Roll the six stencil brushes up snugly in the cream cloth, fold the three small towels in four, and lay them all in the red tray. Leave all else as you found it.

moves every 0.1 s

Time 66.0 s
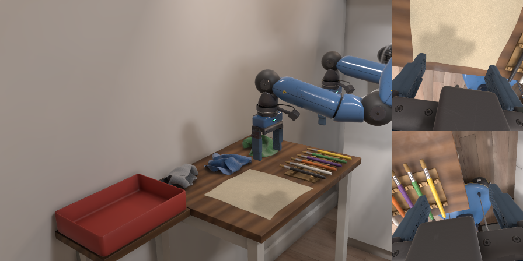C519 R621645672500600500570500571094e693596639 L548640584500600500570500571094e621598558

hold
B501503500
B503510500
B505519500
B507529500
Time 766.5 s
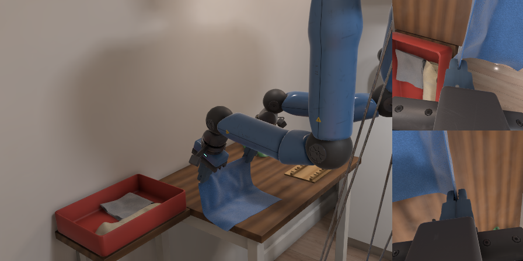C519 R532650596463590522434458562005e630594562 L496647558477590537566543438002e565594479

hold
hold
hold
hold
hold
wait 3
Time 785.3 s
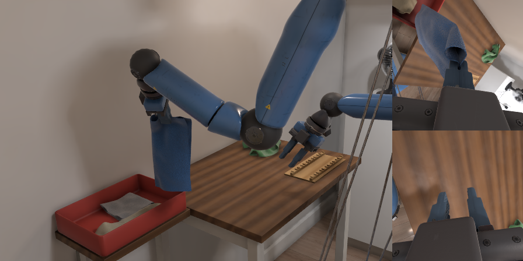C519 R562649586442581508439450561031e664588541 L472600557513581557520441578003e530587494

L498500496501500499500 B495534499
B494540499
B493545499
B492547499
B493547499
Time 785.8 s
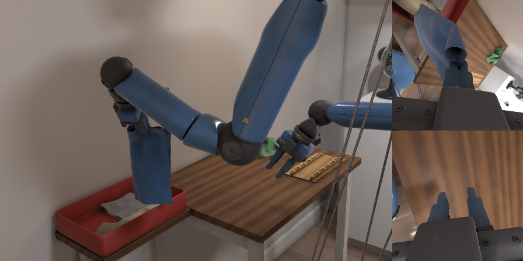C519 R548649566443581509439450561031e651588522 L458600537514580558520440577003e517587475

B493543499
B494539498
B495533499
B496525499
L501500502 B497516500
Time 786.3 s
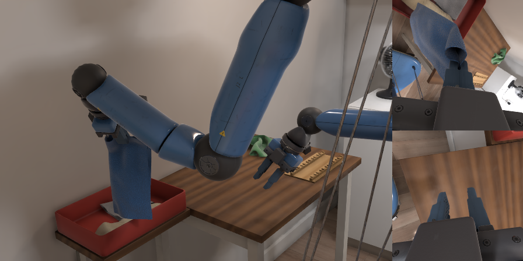C519 R538649551443581510439450561031e639588505 L447600522515580558520440577003e505587459

B499507499
B501508494
B503518483
B504533471
B505543463
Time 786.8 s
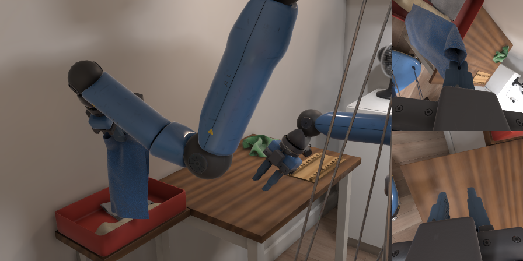C519 R537649549442581512442450564031e634588497 L446599526517581557525441577003e498587457

B506549459
B506549459
B506543462
B505532470
B503520481
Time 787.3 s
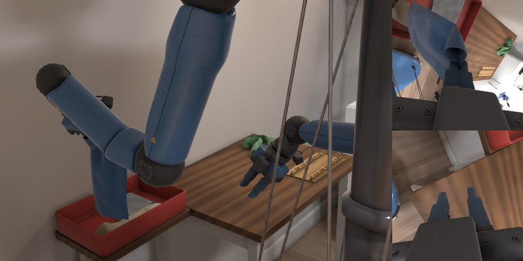C519 R526649539446581521452450572031e618588475 L432600529526580554535440572003e477587456

B501508491
B503506488
B508515474
B513528456
B517537444
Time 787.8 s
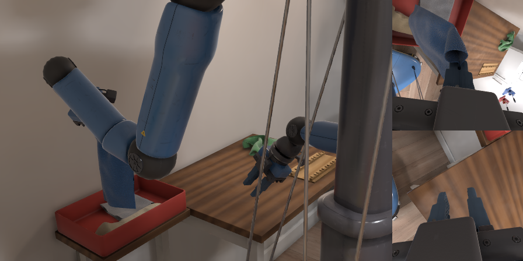C519 R529649541447581526461449577031e612588468 L434599541531580551543440568003e470587462

B519541438
B519540439
B517535445
B513526457
B508515473
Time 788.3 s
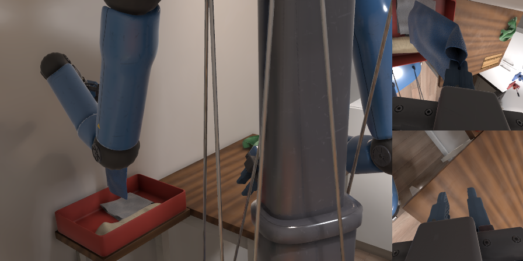C519 R524649544455582536476450583031e592588455 L431600563541580544555440558003e452587478

hold
hold
hold
hold
hold
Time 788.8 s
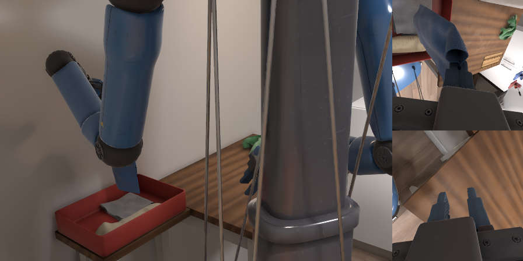C519 R526649544454581536477450583031e591588454 L434600563541580544556440558003e452587480

hold
hold
hold
hold
hold
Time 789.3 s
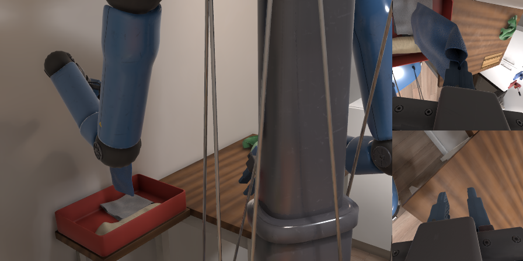C519 R526649544454581536477450583031e591588454 L433600564541580543556440558003e451587480

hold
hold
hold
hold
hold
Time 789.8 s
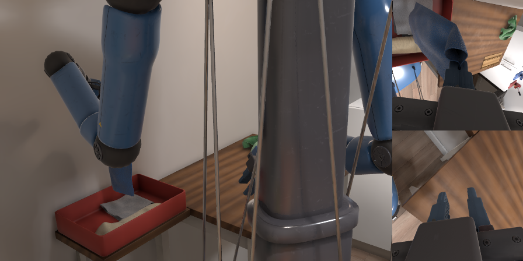C519 R526649544454581536477450583031e591588454 L433600564541580543555440558003e451587480

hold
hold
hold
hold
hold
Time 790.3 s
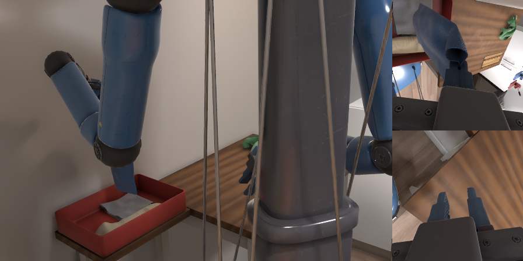C519 R526649544454581536477450583031e591588454 L433600564541580543555440558003e451587480

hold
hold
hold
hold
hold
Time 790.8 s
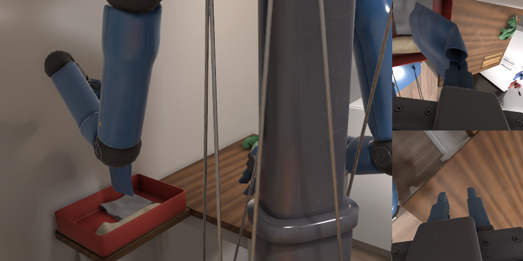C519 R526649544454581536477450583031e591588454 L433600564541580543556440558003e451587480

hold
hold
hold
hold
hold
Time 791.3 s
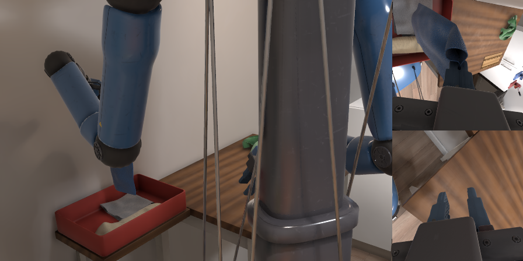C519 R526649544454581536477450583031e591588454 L433600564541580543555440558003e451587480

L495502496499500501500
L490504493498499502500
L489505492498499502500
L489506492498499502500
L489507492498499502500
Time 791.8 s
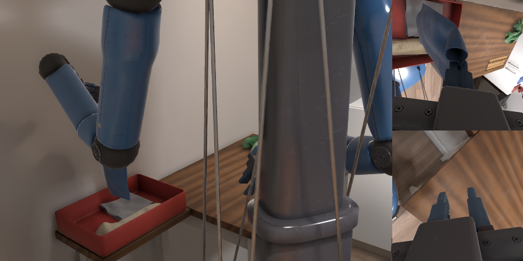C519 R526649544454581536477450583031e591588454 L428603560538583542556444561003e451587479

L490508492497499502500
L492510493497499502500
L493512494498500503500
L493514495498500503500
L494514495497500502500
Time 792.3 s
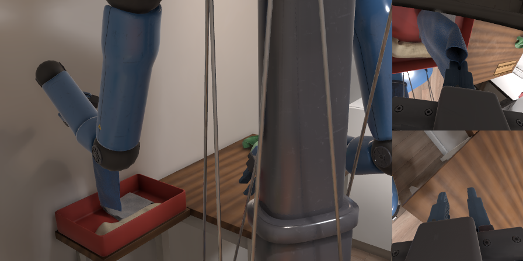C519 R526649544454581536477450583031e591588454 L423609557534586538558449564003e451588477

L496513497497500502500
L498512499498500502500
L499511499499500502500
L499509499499500502500
L500505500
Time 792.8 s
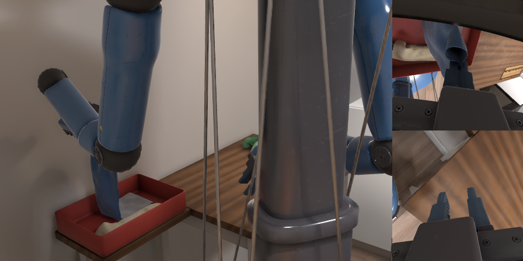C519 R526649544454581536477450583031e591588454 L422615556531588535560453565003e452588477

L500502500
hold
hold
L500499500
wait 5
L502500502
L504501504
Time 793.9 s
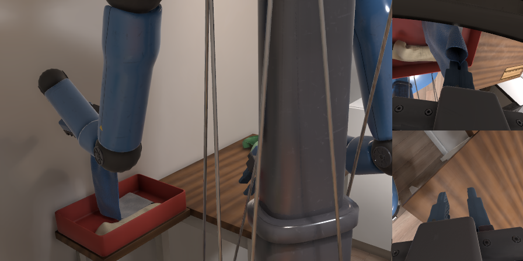C519 R526649544454581536477450583031e591588454 L423615556531588535560453565003e452588477

L504502504499500500500
L503503503
L500505500498500501500
L497507496497500502500
L495508494497500503500
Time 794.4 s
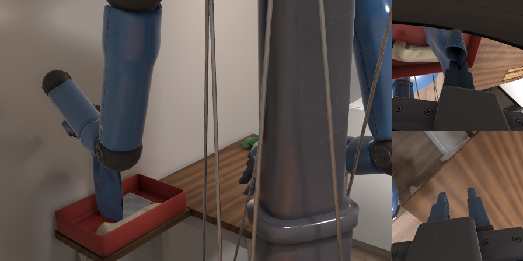C519 R526649544454581536477450583031e591588454 L423617557530589533560455566003e452588477

L494509493497500503500
L492510492496500504500
L491511490495500504500
L490511489495500505500
L489511488495500505500
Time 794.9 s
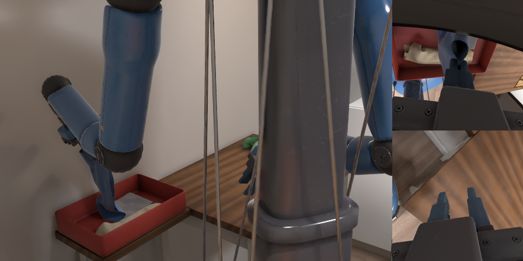C519 R526649544454581536477450583031e591588454 L419623553525593526563464569003e453589476

L488511488496500504500
L489511488496500504500
L489512488495500504500
L489514488495500505500
L489514489495500505500
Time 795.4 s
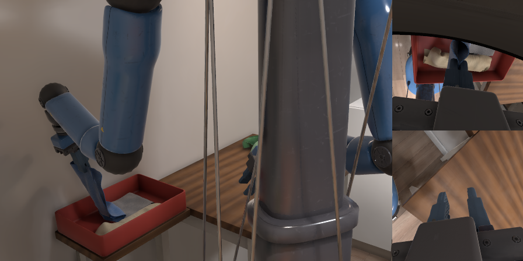C519 R526649544454581536477450583031e591588454 L413630546517597518565475572003e453589475

L490514489495500504500
L490514489496500504500
L490515489496500504500
L491514490495500504500
L492513491495500505500
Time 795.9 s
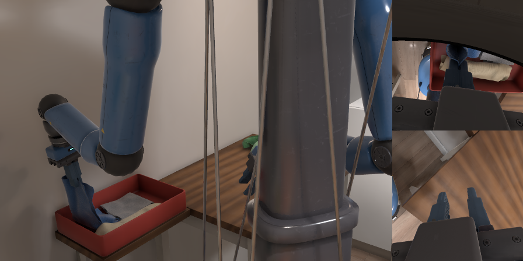C519 R526649544454581536477450583031e591588454 L407639540509599509567487573003e453589474

L493512492495500505500
L493512492495500504500
L493512493496500504500
L493511493496500504500
L496507495
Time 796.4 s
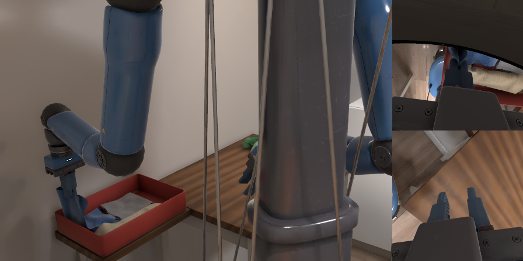C519 R526649544454581536477450583031e591588454 L403645536502600501567498574003e454589474

hold
hold
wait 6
R500499500 L500499500
Re500504499 Le500504500
Re501508499 Le500509500
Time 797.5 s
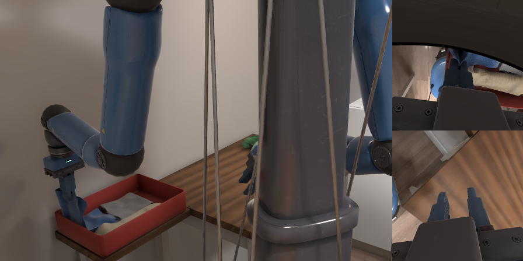C519 R526649544454581536477450583031e591588454 L403646535500600500567500574003e453590474

Re501512498 L500499500e500513501
Re501515498 Le499515501
Re501517499 Le499517502
Re501517499 Le499516502
Re500515499 L500500500e499514502
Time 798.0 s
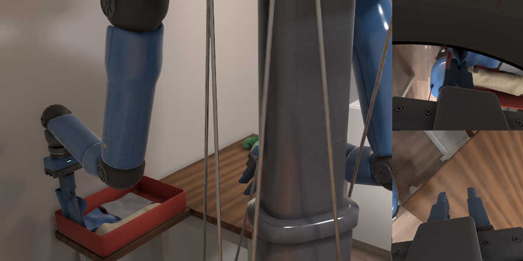C519 R526649544455581536477450583031e592596453 L403646535500600500567500574003e453598474

R500500500e500512500 Le499511502
Re500507500
L500500500
hold
hold
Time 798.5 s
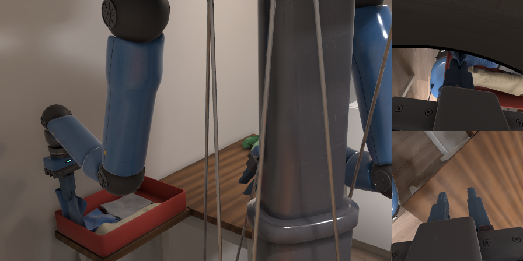C519 R526649544454581536477450583031e592600453 L403646535500600500567500574003e453601475

L505502505497500504500
L509504510493500507500
L510505512492499508500
L510506512493499507500
L509508510494500506500
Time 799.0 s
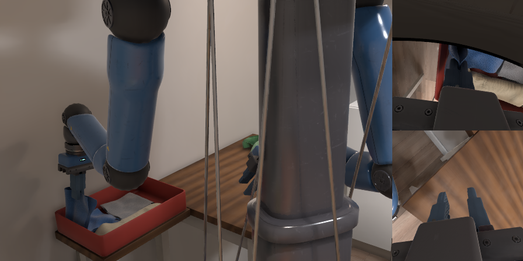C519 R526649544454581536477450583031e592600453 L407648541489599488566516574003e455601479

L508509509494500505500
L508511509494500505500
L508512509495500505500
L508512509495500505500
L508512509495500505500
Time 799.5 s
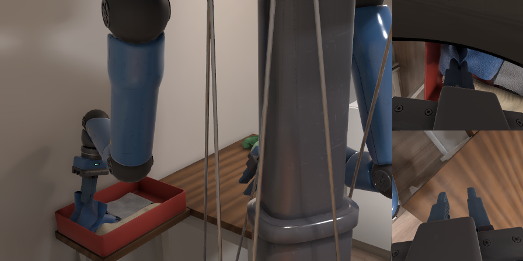C519 R526649544454581536477450583031e592600453 L412655546479595478563530571003e456599485

L508512508495500505500
L508513508495500505500
L507512508495500504500
L507512507496500503500
L507512507497500503500
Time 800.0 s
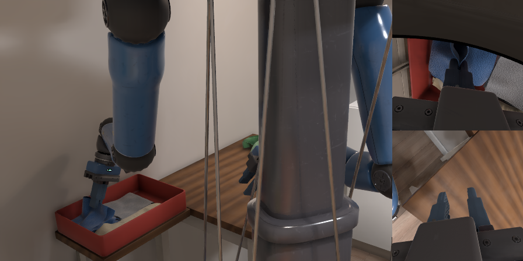C519 R526649544454581536477450583031e592600453 L416662550472591469560542568003e457596493

L506512507497500503500
L506511508497500503500
L506512507497500503500
L506512507497500503500
L506511506497500503500
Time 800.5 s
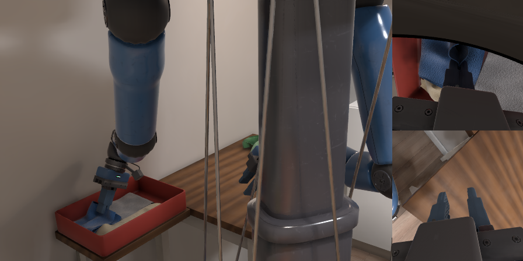C519 R526649544454581536477450583031e592600453 L419668553467588464558548566003e458591502

L504507504
hold
hold
hold
hold
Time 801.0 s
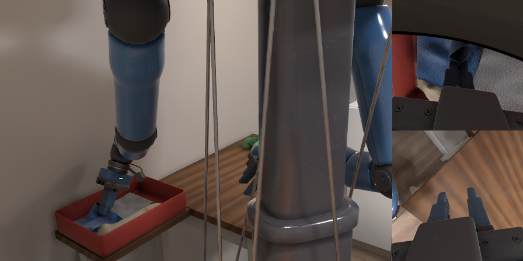C519 R526649544454581536477450583031e592600453 L420670554466587463557550565003e458589505

hold
hold
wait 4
L501500501
L502501502499500500510
L501500501500500500505
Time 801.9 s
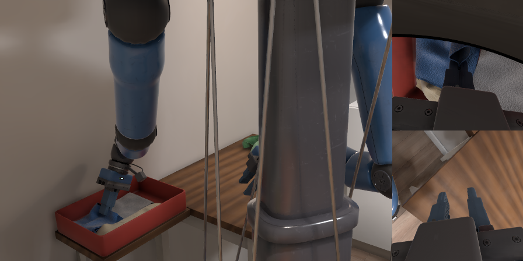C519 R526649544454581536477450583031e592600453 L420670555466586463557550564003e458588506

L499498499500500500509
L498498497
L498498497500500500515
L498498497
L499498499
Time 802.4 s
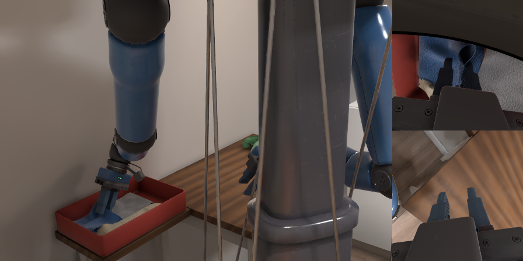C519 R526649544454581536477450583031e592600453 L419669554466587463557550565018e458589504

L502497502
L506496506
L508495509
L509495509
L509495508
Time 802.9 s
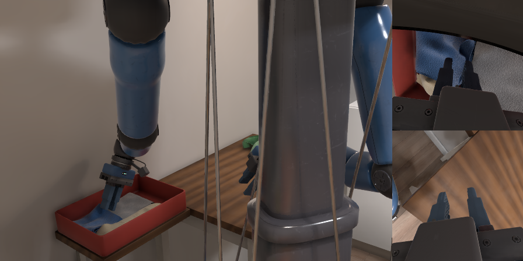C519 R526649544454581536477450583031e592600453 L423667557466586463557550565018e459588506

L508494507
L505490504503501497500
L502486501505501495503
L501483499506500494500
L501480499507500493504
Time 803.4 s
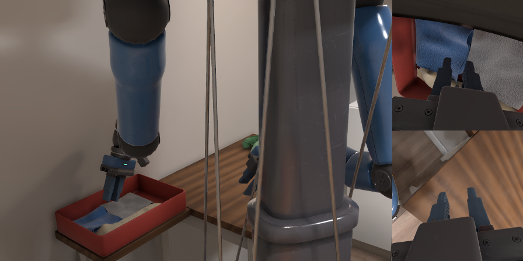C519 R526649544454581536477450583031e592600453 L425660559473591470561540568022e460591501

L502480498507500493500
L502480498506500494500
L502481497506500494500
L501481495506500494500
L500482493506500494503
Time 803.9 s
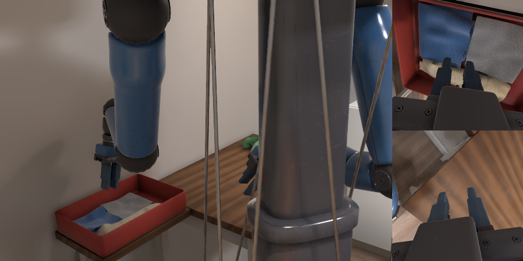C519 R526649544454581536477450583031e592600453 L426649557484597482566524572025e459596492

L499482492507500494500
L499482491507500494500
L499482490506500494500
L499482490506500494500
L499483491506500494500
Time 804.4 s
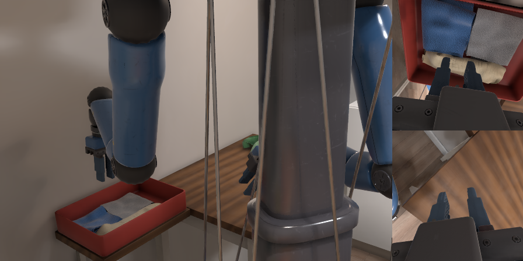C519 R526649544454581536477450583031e592600453 L425639552495600495568507573025e458599484

L499489494
L500497497501500499500
L500500500
hold
hold
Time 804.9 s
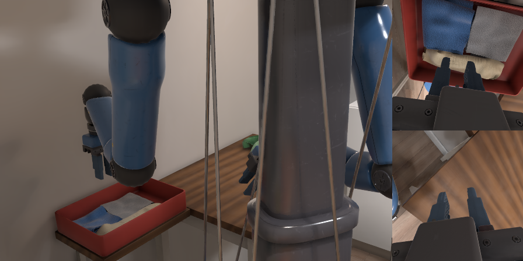C519 R526649544454581536477450583031e592600453 L425637551497600497568504574025e458600482

hold
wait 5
B499498503
B496491515
B491480532
B487470547
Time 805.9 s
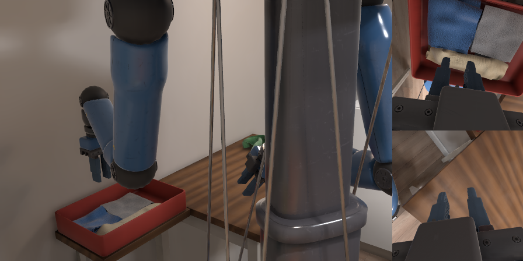C519 R524649544453582534473450582031e596600456 L423638546498600497564504577025e461600479

B485464556
B484461560
B485462558
B487467552
B490476540
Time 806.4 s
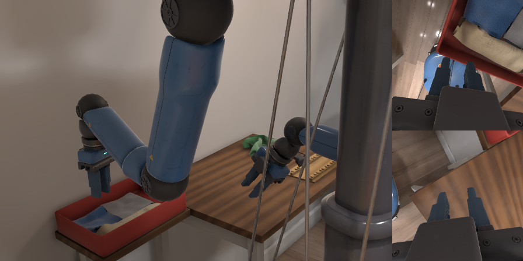C519 R528649539446581523456450574031e614600469 L429637520498600497546504589025e478600462

B494486524
B498494510
B499491509
B498480519
B497466531
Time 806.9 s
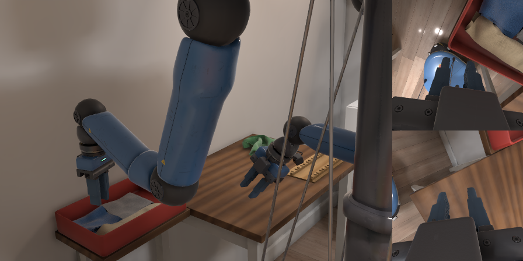C519 R527649539446582520450450571031e620600475 L429638513499600497540503592025e484600459

B496457538
B495453541
B495454540
B496460536
B497471528
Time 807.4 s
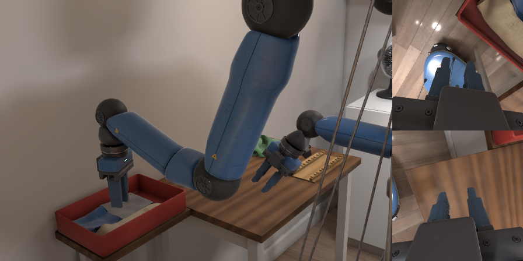C519 R537649547442581511441450563031e636600496 L444637506498600496526504597025e504600460

B499483518
B500493507
B502492500
B503480499
B505465500
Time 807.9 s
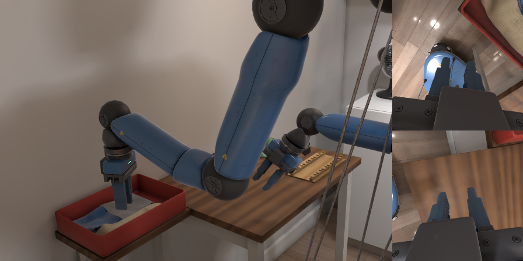C519 R538648550443582510439450561031e641600504 L446638506500600497523503597025e510600464

B506454499
B507446499
B508442499
B508443499
B508448499
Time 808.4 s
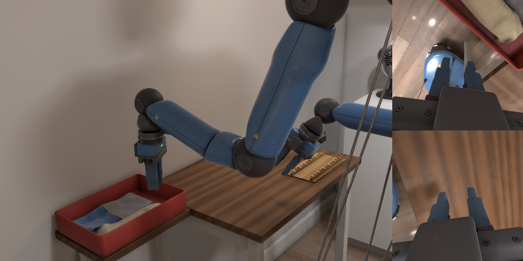C519 R557649575442581509439450562031e658600527 L465637532499600496523504597025e527600488

B507455500
B505465500
B503477500
B501489500
hold
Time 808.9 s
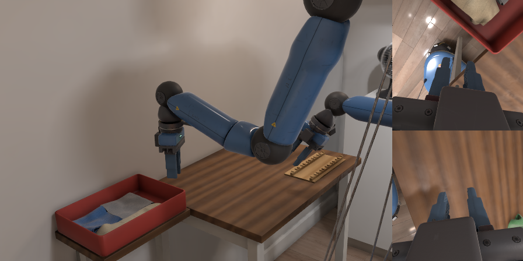C519 R567649590442581509439450562031e668600541 L476637547499600496523505597025e537600502

hold
hold
hold
hold
hold
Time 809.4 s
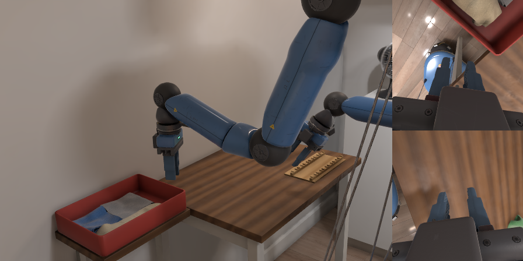C519 R566649588443581510439450561031e668600541 L475638545499600496523504597025e537600501

hold
L500500499
hold
R500499500500500500503
R500496509498505499500
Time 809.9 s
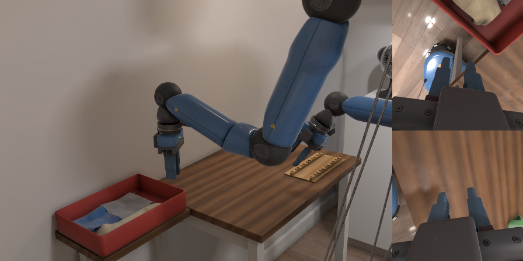C519 R566649588443581510439450561031e668600541 L475638545499600496523504597025e537600502

R500491520495510497506
R499488525494513496500
R498487525494514496503
R498488525494513496500
R499488526494513496503
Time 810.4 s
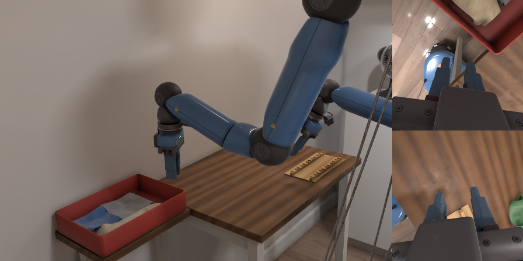C519 R566643601450586513452461579040e657603545 L475638545499600496523504597025e537600502

R499489526495514496500
R499490526495514496504
R499490526494513496500
R499490526494513496503
R499491526494513496500
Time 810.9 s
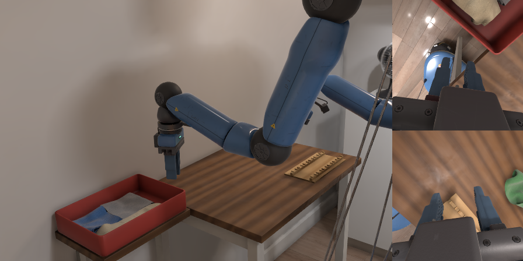C519 R565637614459590514470472591050e644606554 L475637545499600496523504597025e537600502

R498492526494513496503
R498494527495514496500
R498496529496516496503
R499497530496517496500
R498497530496516496504
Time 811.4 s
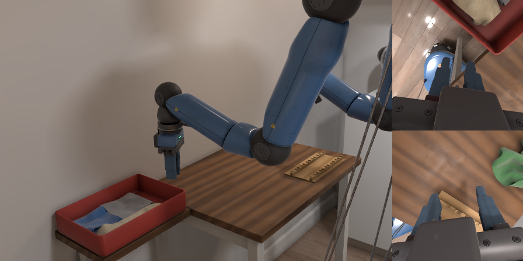C519 R564634629470594515495483598056e632606567 L475637545499600496523504597025e537600502

R498497531496516497500
R498497531496516497503
R499497530496516496500
R499497530496516496503
R498498530496516497500
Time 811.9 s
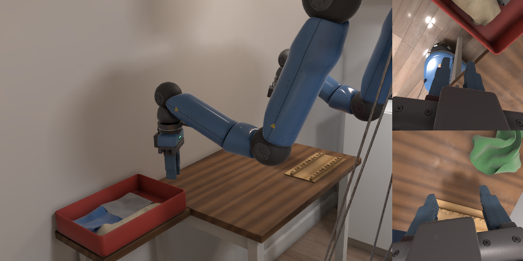C519 R563633648483597514527491596066e621602581 L475637545499600496523504597025e537600502

R498498530496517497500
R498499529496516497500
R498501528496515498503
R499503527496515498500
R498503527496515498500
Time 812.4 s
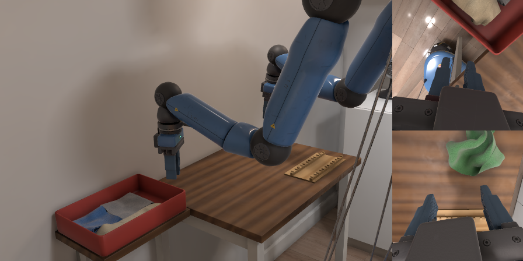C519 R562633664491599510555497584069e613595595 L475637545499600496523504597025e537600502

R498503527496515498500
R498503526496514498500
R499502517497509499500
R500500507499504500500
hold
